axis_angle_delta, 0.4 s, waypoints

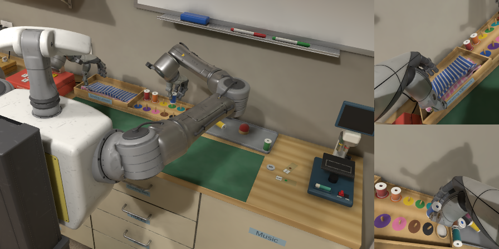R 733 -25 109, 9 15 -98, 97 -24 5, 20, tips 16 33 134, 25 69 135, 6 69 136, -11 63 131. L 672 339 118, 13 -3 -99, -96 23 -14, 77, tips 11 -4 134, 25 -97 135, 6 -98 135, -12 -98 131. Base. Camera -465 -562 851, 77 30 -56, 40 -91 7

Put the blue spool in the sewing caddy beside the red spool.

right position: -2.3 14.4 -1.4; rotation: 0.04 0.00 1.00 13.8; gripper: 0.5; thumb: -0.1 1.3 -0.4; index: -0.1 -0.7 -0.2; middle: 0.0 -0.6 -0.2; ring: 0.0 0.0 0.0
left position: 0.0 0.0 0.0; gripper: 7.7; thumb: 0.0 -0.1 -0.1; index: 0.0 0.0 0.0; middle: 0.0 0.0 0.0; ring: 0.0 0.0 0.0
base: 0.0 0.0 0.0
